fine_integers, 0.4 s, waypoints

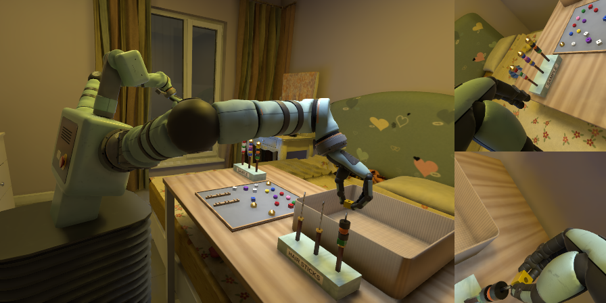R 392 -683 993, -1 0 -100, 9 -100 0, 11, tips 13 27 104, 17 51 105, 4 50 105. L 530 240 1078, 0 0 -100, -77 64 0, 81, tips 13 10 103, 18 -89 104, 3 -90 105. Base. Camera -140 -858 1209, 66 71 -23, 74 -67 5
39158,-68300,99345,31369,1382,-182,1148,1252,2651,10439,1715,5071,10536,357,5047,10534,52984,23993,107761,13330,-28438,34,8060,1277,1034,10331,1779,-8904,10426,344,-8953,10525,0,0,0

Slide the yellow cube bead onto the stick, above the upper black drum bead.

39167,-68415,96844,31383,1378,-161,0,1296,3748,10134,1692,4408,10332,372,4614,10366,52975,23997,107770,13331,-28440,32,8060,1277,1034,10331,1779,-8904,10426,344,-8953,10525,9,4,-5
